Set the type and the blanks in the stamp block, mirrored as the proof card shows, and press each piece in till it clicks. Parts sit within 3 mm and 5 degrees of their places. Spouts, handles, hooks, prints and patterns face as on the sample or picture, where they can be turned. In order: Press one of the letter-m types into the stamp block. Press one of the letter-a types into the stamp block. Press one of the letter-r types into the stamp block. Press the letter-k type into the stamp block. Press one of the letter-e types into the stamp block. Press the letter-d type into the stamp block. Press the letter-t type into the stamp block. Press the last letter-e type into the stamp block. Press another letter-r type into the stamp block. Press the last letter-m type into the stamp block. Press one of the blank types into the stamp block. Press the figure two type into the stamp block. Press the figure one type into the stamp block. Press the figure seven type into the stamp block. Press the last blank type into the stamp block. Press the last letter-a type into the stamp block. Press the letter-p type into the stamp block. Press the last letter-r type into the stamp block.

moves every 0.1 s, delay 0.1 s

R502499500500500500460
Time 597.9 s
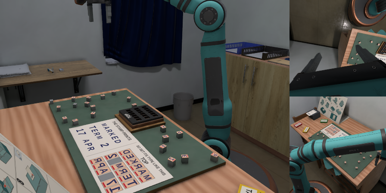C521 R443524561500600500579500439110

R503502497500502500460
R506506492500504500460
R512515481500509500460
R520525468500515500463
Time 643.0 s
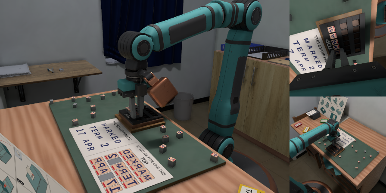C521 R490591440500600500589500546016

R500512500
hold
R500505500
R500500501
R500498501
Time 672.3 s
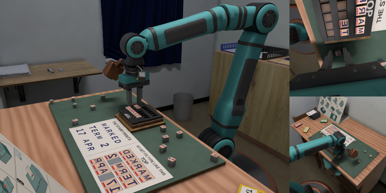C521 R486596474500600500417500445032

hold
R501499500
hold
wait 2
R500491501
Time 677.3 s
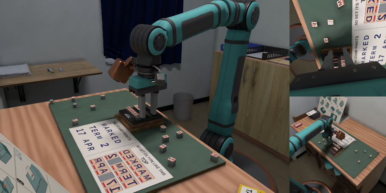C521 R500585428500600501419500442032

R523502432499489500500
R518504446499491499500
R514508461499493499500
R508511478
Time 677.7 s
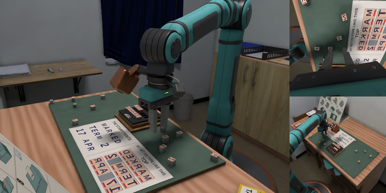C521 R507586406499600501426500432032

R505513490
R502510497
hold
R500502500
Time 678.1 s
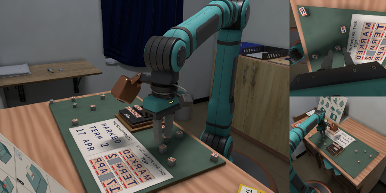C521 R509590401500600500429500430032

hold
hold
hold
R500506501
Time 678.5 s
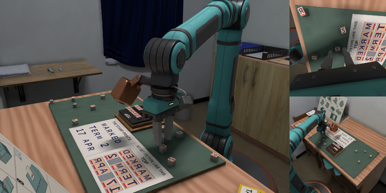C521 R509590400500600500429500430032

R500512501
R500516501
R501516501
hold
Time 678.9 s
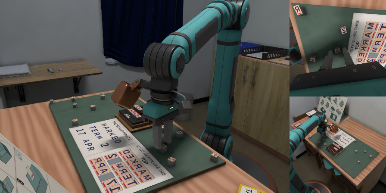C521 R509594400500600500429500430032

hold
hold
hold
R500500501500501500469
hold
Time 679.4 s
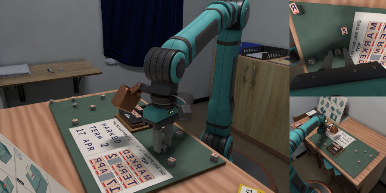C521 R509596400500600500429500430032

hold
hold
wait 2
R500491500
R500483501500499500500
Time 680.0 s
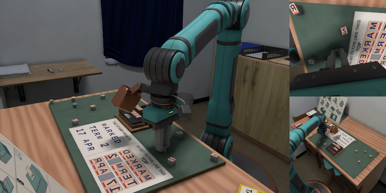C521 R509596400500600500428500430016

R500471504500493500500
R499465509500485500500
R496466518500470500500
R493472527500456500500
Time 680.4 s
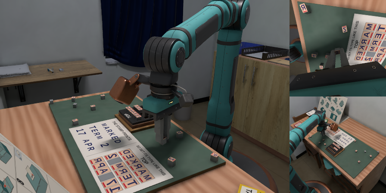C521 R508588402500600500434500425016

R490481534500443500500
R489489538500436501500
R489495540500433501500
R489498540500433501500
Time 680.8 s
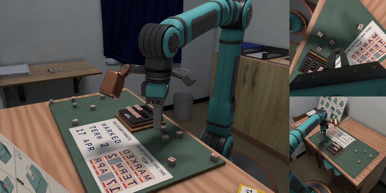C521 R505583411500600500487500401016

R489499539500433500500
R489499539500433500500
R489499539500433500500
R489499539500433500500
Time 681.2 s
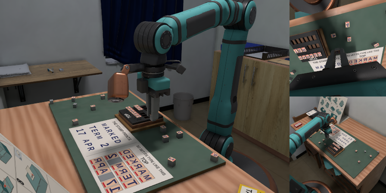C521 R501582425500600500563500422016

R489498539500433500500
R488499539500433500500
R488499539500434500500
R489500538500435500500
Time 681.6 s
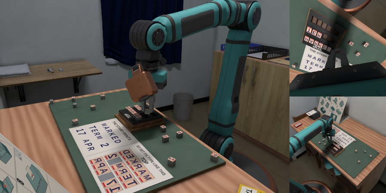C521 R498582435500600500597500474016

R490502536500439500500
R492505529501451500500
R495507521501465500500
R497507512501480500500
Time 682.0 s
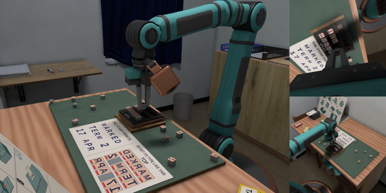C521 R495583446500600499594500535016

R499506506
hold
hold
R501500501
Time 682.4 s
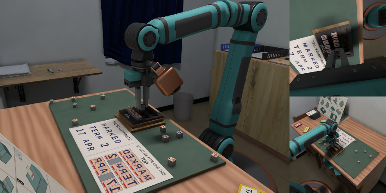C521 R494585448500600500589500546016

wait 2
R501504500
R501508500
R501511500
R501511500
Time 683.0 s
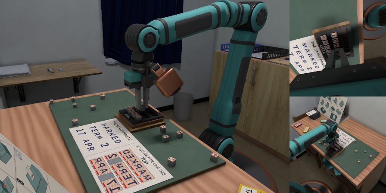C521 R494587448500600500589500546016

R501512501
R501513501
R501514501
R501513501
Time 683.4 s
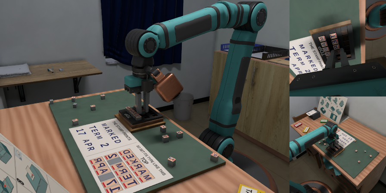C521 R494591448500600500589500546016

R501513501
R500511501
R500506501
R500500501
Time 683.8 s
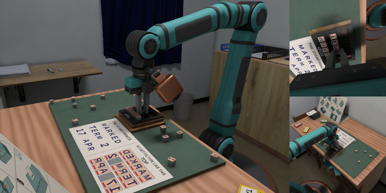C521 R494591448500600500589500546016

R501498501
hold
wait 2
R501499501500500500510
R500498501500500500506
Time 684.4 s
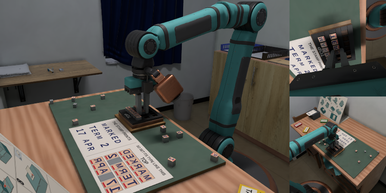C521 R494591448500600500589500546016

R500493501
R499488501
R494484503500503500500
R485484507500508500510
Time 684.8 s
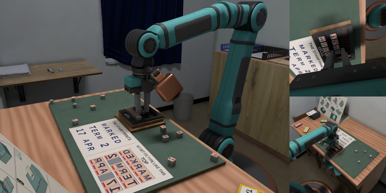C521 R494590448500600500589500546022

R467487515500518500500
R449491522500527500500
R433495529500535500500
R423498533500539501500
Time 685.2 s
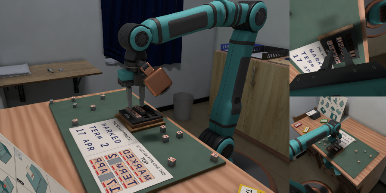C521 R487585451500600500594500533032

R419499536500542501500
R417499537500543501500
R416499537501543501500
R415499537501543501500
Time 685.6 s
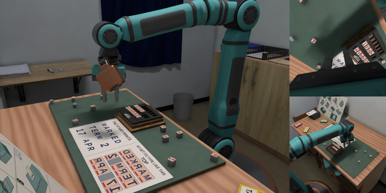C521 R459585462501600499599499485032

R415500537501543501500
R416500536501544501500
R416499536500544501500
R417499536501544501500
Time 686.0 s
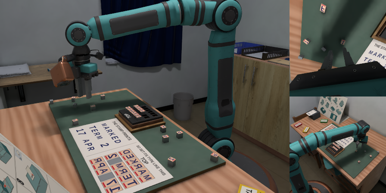C521 R436585472501600500585499447032

R420500535501541501500
R427502532501538501500
R442504525500530501500
R458507518500522501500
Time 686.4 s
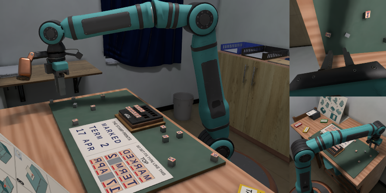C521 R411585483501600500554499416032

R476511511500513501500
R489513505
R497510502
hold
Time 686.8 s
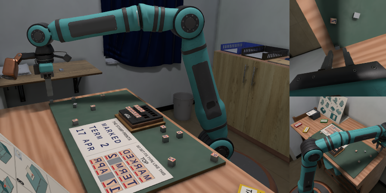C521 R400589488500600499536499407032

R501501500
hold
hold
hold
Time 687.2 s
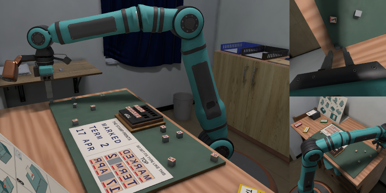C521 R400590488500600500536500407032

hold
R502498500
hold
R502498499
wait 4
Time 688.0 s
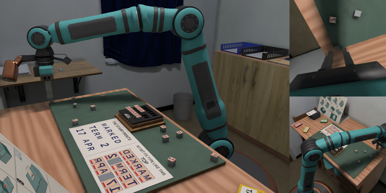C521 R400590487500600500536500407032

R501506501
R501512501500499500500
R501517501
R501515501
R502510500
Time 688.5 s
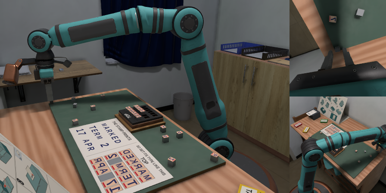C521 R400594488500600500536500407032

hold
hold
R501499500
R501498500500500500469
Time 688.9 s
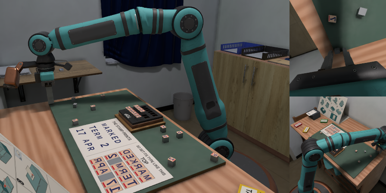C521 R400596488500600500537500407032

hold
hold
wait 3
R501491501
R502482500
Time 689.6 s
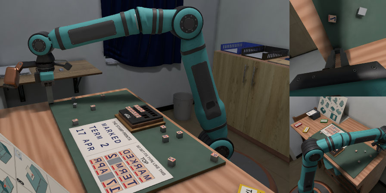C521 R400596488500600500537500407016

R509471497500496500500
R519465493500492500500
R537466484500482500500
R554471477500474500500
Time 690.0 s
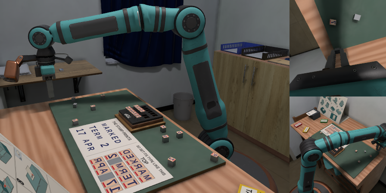C521 R403588486500600500541500409016

R570481469500466500500
R579488465500461500500
R585494463500458500500
R587497462500457500500
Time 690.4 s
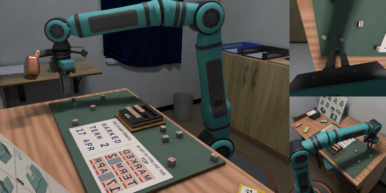C521 R423582477500600500570501429016

R588499462500457500500
R588499462499457499500
R587499462499457499500
R587499462499457499500
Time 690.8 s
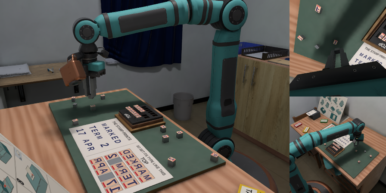C521 R453582464499600500596501473016

R587499462500457499500
R587499462500457499500
R584500464500459499500
R577502467499462499500
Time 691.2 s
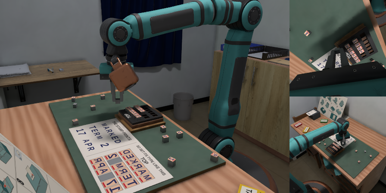C521 R476582453499600501599501513016

R562505473499470499500
R545507481499478499500
R526508489500487499500
R513507494
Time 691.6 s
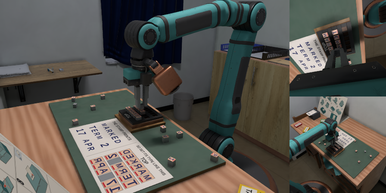C521 R495584445499600500590501544016

hold
R502502500
hold
hold
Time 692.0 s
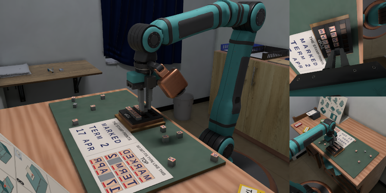C521 R497586444500600500588500547016

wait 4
R500499501
hold
hold
R500504501
R500508501
R501511501
R501511500
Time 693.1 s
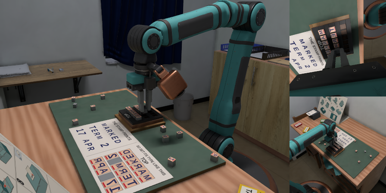C521 R496587444500600500588500547016

R501512500
R501514500
R500515501
R500514501
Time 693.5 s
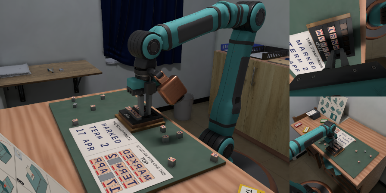C521 R496591444500600500588500547016

hold
R500511501
R500505501
R500499501
R500498501
hold
